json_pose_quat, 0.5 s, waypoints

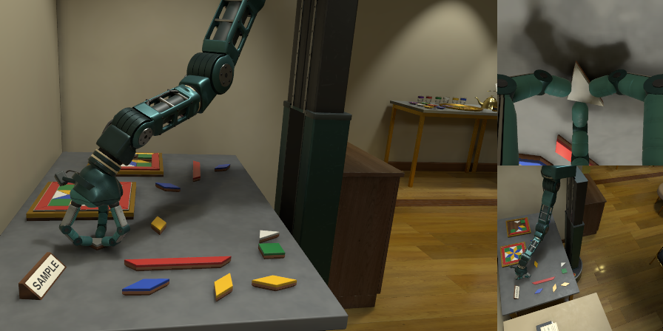R 459 305 9, 0 0 -100, -93 -36 0, 22, tips 0 -19 136, 17 10 135, -17 10 136. Base. Camera 420 1167 419, -28 -92 -27, -96 27 7
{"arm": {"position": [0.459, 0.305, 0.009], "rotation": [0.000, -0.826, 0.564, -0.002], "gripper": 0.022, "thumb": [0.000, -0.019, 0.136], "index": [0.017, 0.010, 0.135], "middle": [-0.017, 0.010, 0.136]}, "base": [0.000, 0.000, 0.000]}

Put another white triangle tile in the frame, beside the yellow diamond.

{"arm": {"position": [0.457, 0.290, 0.039], "rotation": [0.001, -0.819, 0.574, -0.003], "gripper": 0.008, "thumb": [0.000, -0.014, 0.133], "index": [0.009, 0.006, 0.130], "middle": [-0.010, 0.006, 0.131]}}
